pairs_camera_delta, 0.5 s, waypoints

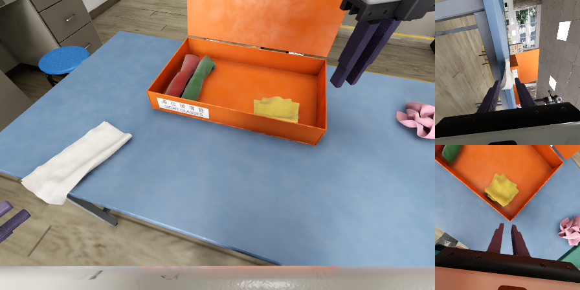R 249 -131 395, 0 58 82, 97 -21 15, 22. L -459 151 455, 56 -65 51, 3 -60 -80, 43. Base. Head 0 55. Camera 460, 0 -57 -82

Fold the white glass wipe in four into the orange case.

R: position x=+0 y=+0 z=+0 | L: position x=+2 y=-2 z=+4 rotation rx=+0.3 ry=+0.1 rz=+0.0 | base forward=+0 left=+0 turn_left=+0.0
